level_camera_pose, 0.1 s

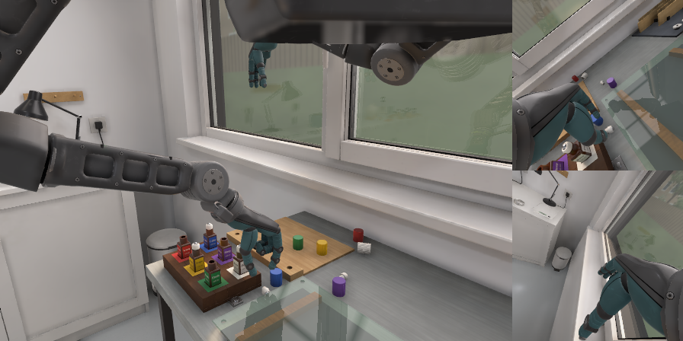R 6 11 1035, 0 100 0, -27 0 96, 96, tips 15 -12 123, 21 106 124, 4 106 125, -13 107 122. L 1 363 587, 1 100 -2, -88 0 -48, 16, tips 15 -26 125, 15 -69 126, 6 -43 74, -10 -40 66. Camera 432, -1 27 96, 100 3 0
R502503509500600500473500596096t500500500i500500500m500500500r500500500 L500591397501600498412500452016t500500500i500500500m500500500r500500500

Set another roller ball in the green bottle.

R501503509500600500473500596096 L501595396500600500412500452016m500500499r500500499
